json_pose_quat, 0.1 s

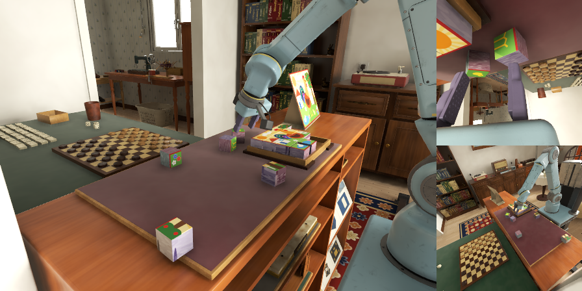R 539 -10 92, 44 -8 -90, 19 98 1, 52. Base. Camera 125 609 309, 58 -74 -34, -78 -62 0
{"arm": {"position": [0.539, -0.010, 0.092], "rotation": [0.227, 0.092, 0.969, -0.019], "gripper": 0.052}, "base": [0.000, 0.000, 0.000]}

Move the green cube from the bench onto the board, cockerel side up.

{"arm": {"position": [0.534, -0.007, 0.087], "rotation": [0.237, -0.019, 0.971, 0.005]}}
